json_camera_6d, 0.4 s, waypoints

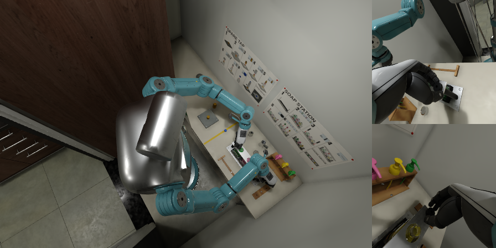R 456 318 1131, 4 37 93, 71 65 -29, 25, tips 16 26 124, 24 66 126, 6 65 125. L 314 111 1212, 1 37 93, 9 -93 37, 23, tips 16 -28 124, 24 -66 125, 6 -66 125. Base. Camera 2169, -2 -34 -94
{"right": {"position": [0.456, 0.318, 1.131], "rotation": [0.706, -0.670, 0.231, 0.707, 0.645, -0.289], "gripper": 0.025, "thumb": [0.016, 0.026, 0.124], "index": [0.024, 0.066, 0.126], "middle": [0.006, 0.065, 0.125]}, "left": {"position": [0.314, 0.111, 1.212], "rotation": [-0.996, -0.076, 0.045, 0.087, -0.926, 0.366], "gripper": 0.023, "thumb": [0.016, -0.028, 0.124], "index": [0.024, -0.066, 0.125], "middle": [0.006, -0.066, 0.125]}, "base": [0.000, 0.000, 0.000]}

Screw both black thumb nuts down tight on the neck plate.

{"right": {"position": [0.455, 0.319, 1.132], "rotation": [0.021, -0.941, 0.339, 0.998, 0.001, -0.061], "gripper": 0.026, "thumb": [0.015, 0.026, 0.125], "index": [0.024, 0.068, 0.126], "middle": [0.006, 0.067, 0.125]}, "left": {"position": [0.310, 0.112, 1.212], "rotation": [-0.784, 0.589, -0.197, -0.620, -0.720, 0.312], "gripper": 0.025, "thumb": [0.016, -0.027, 0.124], "index": [0.024, -0.066, 0.125], "middle": [0.006, -0.066, 0.125]}, "base": [0.000, 0.000, 0.000]}
